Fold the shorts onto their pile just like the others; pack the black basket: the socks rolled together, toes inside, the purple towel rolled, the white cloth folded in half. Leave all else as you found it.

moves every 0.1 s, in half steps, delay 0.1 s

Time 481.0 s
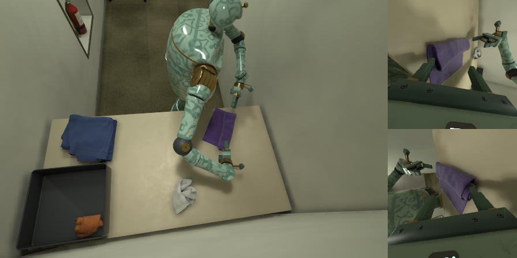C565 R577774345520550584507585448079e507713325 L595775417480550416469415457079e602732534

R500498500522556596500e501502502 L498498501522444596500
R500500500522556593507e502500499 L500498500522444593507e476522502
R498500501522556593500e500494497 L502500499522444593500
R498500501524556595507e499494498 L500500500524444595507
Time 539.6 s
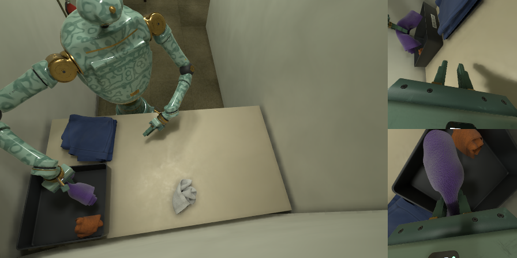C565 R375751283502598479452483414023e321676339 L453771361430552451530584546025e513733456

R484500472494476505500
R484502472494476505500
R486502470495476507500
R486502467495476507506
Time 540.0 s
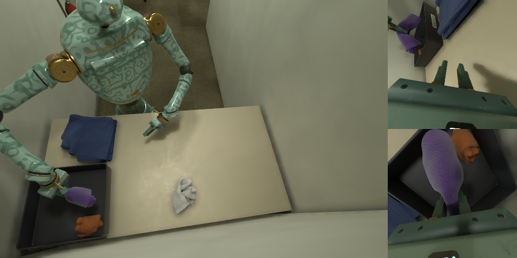C565 R372751276502597477469478408023e321677338 L453771361430552451530584546025e513733456

R488502466494476505500
R489502465494476505500
R492502465494474505500
R491502464494474505500
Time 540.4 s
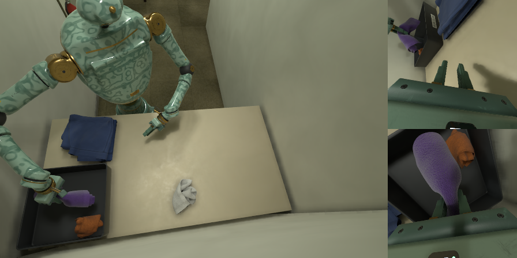C565 R369752269502596473486474404023e323680337 L453771361430552451530584546025e513733456

R492504462495478504500
R496508457494482505500
R499512452493486504500
R501518448493488504500
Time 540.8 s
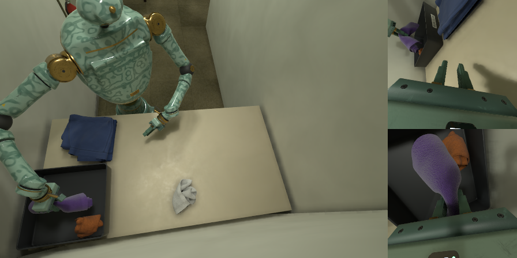C565 R367754259504595470504470405023e328688335 L453771361430552451530584546025e513733456

R501520448493488504500
R502512467493492504500
R500502490
hold
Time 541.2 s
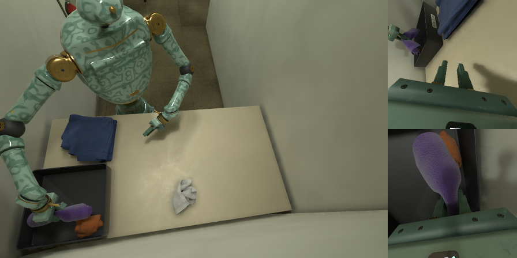C565 R368757250504594467511466406023e333693333 L453771361430552451530584546025e513733456

hold
hold
hold
hold
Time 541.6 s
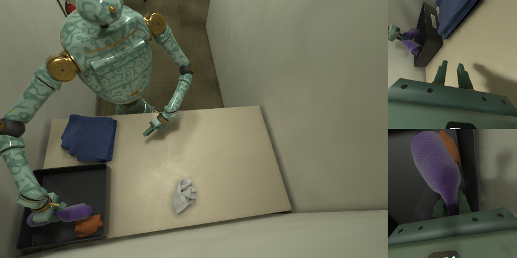C565 R367757250504594466511466407023e333693333 L453771361430552451530584546025e513733456

hold
hold
hold
hold
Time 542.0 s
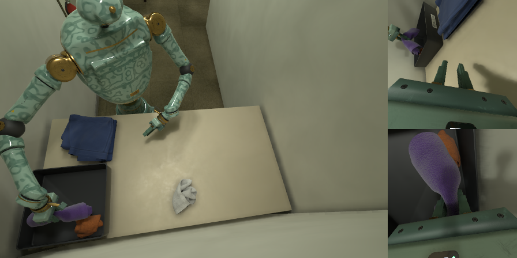C565 R367757250504594466511466407023e333693333 L453771361430552451530584546025e513733456

hold
hold
hold
hold
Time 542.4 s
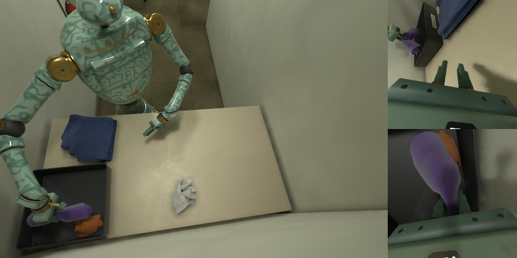C565 R367757250504594466511466407023e333693333 L453771361430552451530584546025e513733456

hold
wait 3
R500510500502500499500
R500520500503500500500
R503524500503498500500
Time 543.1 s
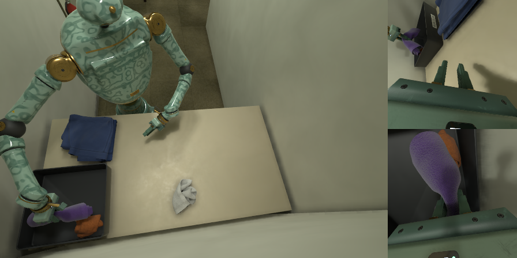C565 R368759250504594467510467406023e334694332 L453771361430552451530584546025e513733456

R501524502503498500500
R500526503503500500500
R500526503504500502500
R501524502
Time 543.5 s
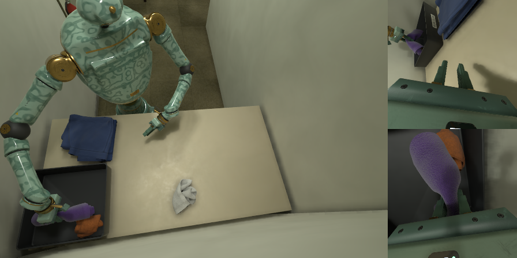C565 R368765250504595470510469405023e337698332 L453771361430552451530584546025e513733456

R501524502503500500500
R498524501503500500500
R500524503504498502500
R501524502
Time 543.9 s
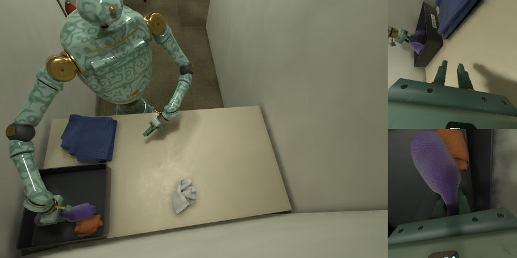C565 R368770250503596472511471405023e339700331 L453771361430552451530584546025e513733456

R503524503502500499500
R499524506
R498522507
R499524508
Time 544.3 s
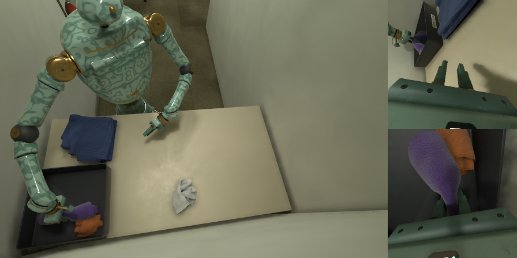C565 R368776251504596473510472404023e341703331 L453771361430552451530584546025e513733456

R498524510
R498522510
R499520511
R499522511
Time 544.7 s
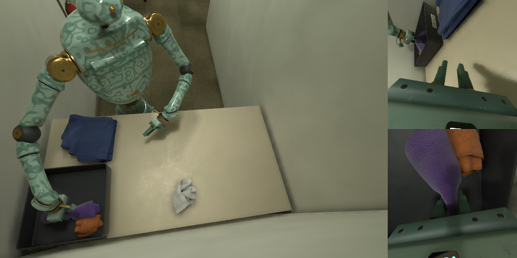C565 R368782253504596473510472404023e341705332 L453771361430552451530584546025e513733456

R500522513498498501500
R499520514
R499518514497500500500
R499510508499500498506
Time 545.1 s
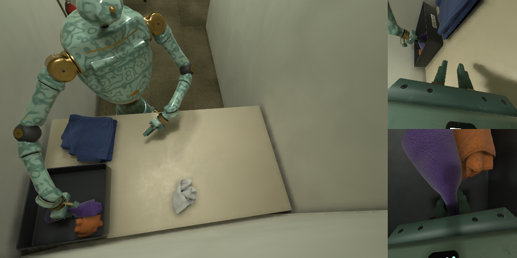C565 R368786256504596471510471405023e340707334 L453771361430552451530584546025e513733456

hold
hold
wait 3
R500500503
R500504503
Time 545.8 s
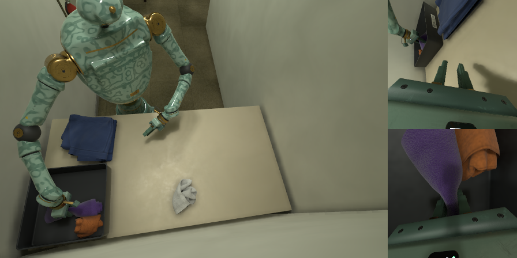C565 R367787256504596471510471405023e340707334 L453771361430552451530584546025e513733456

R498506504498500501500
R498506504
R499506506
R499508506
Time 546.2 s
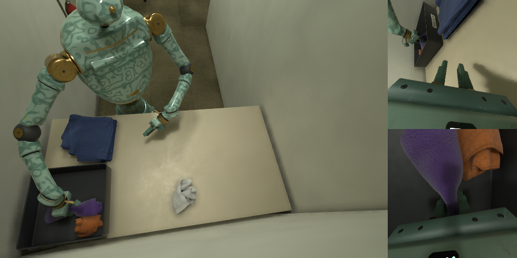C565 R367788257503596471510471405023e339707335 L453771361430552451530584546025e513733456

R498508507498498501500
R498508507
R498506504
R498508504497500500500
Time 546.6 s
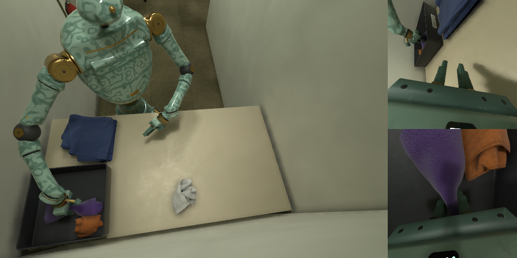C565 R367790258503595470511470405023e339708335 L453771361430552451530584546025e513733456

R499506506
hold
R498504501
hold
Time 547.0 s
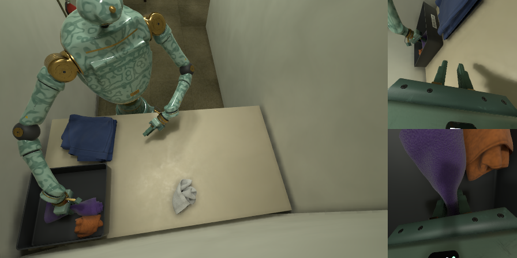C565 R367791258503595469511469406023e338708336 L453771361430552451530584546025e513733456

hold
hold
hold
R500500500
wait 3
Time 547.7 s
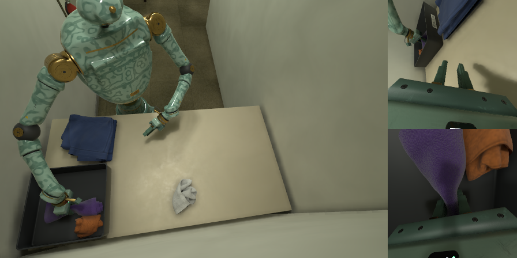C565 R367791258503595469511469406023e338708336 L453771361430552451530584546025e513733456

R498502501500500500511
R498502501501500502522
hold
R501498502502500499511
R501498502
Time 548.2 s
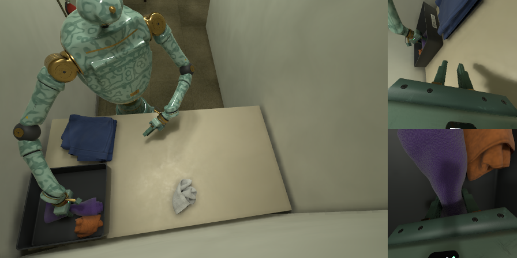C565 R367791258503595469511469405055e338708336 L453771361430552451530584546025e513733456

R500498500500500500506
R500496500
R500496500500500500507
hold
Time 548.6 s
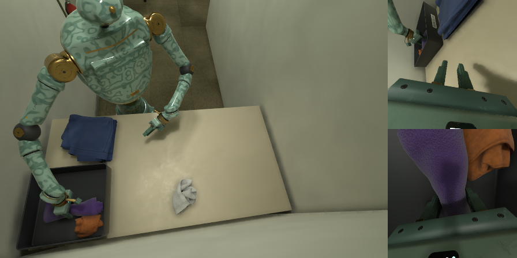C565 R367791258503595470511469405062e338708336 L453771361430552451530584546025e513733456

R500498500500500500506
hold
R500498503500500500507
R500496503
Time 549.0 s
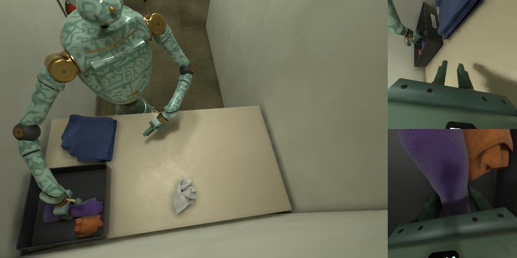C565 R367790258503595470511470405075e338708335 L453771361430552451530584546025e513733456

R500496500500500500506
hold
R500498500
hold
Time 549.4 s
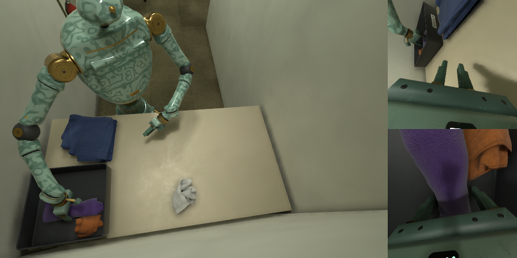C565 R367790258503595470511470405088e338707335 L453771361430552451530584546025e513733456

hold
hold
R498480504500500500503
R498460507503500500504
R499452508
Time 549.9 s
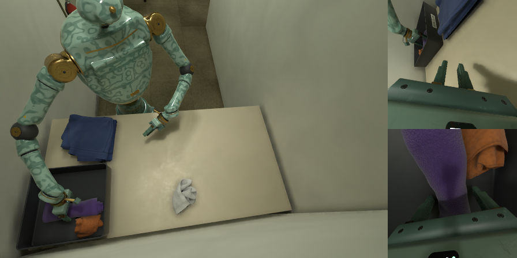C565 R366786259503595470511470405092e336704336 L453771361430552451530584546025e513733456

R500452510503500500500
R499452511504500499500
R500454513504500499500
R499456514504500502500
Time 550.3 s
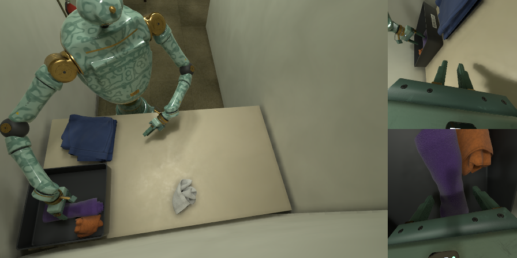C565 R366776261503596473511472404092e331697336 L453771361430552451530584546025e513733456

R499454514504500502497
R499454514504500499500
R496456514504500499497
R494456515504500499500
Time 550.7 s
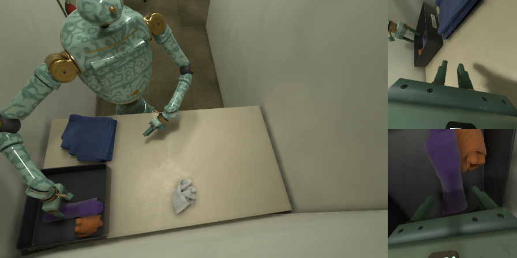C565 R366767264503597475511475404086e328692336 L453771361430552451530584546025e513733456

R494456515503498500497
R493454514503500500500
R493454514506500501497
R491454515
